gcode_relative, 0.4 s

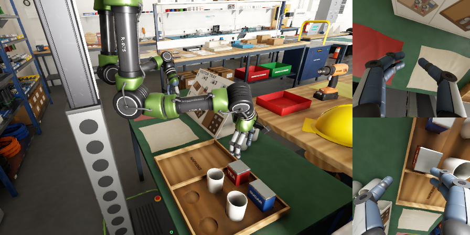R 396 -359 126, -1 -1 -100, -94 -34 2, 79, tips 0 -49 146, 12 47 146, -12 47 146. L 353 222 128, 0 0 -100, 18 -98 0, 27, tips 0 23 146, 12 -21 147, -12 -21 147. Base. Camera -44 -798 579, 33 82 -47, 92 -39 -4

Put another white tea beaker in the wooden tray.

T1 G91 G1 X64.6 Y68.4 Z4.3 A0.4 B-0.1 C12.5 S78.9
T2 G91 G1 X0.3 Y0.1 Z-0.2 A0.0 B0.0 C0.0 S27.8
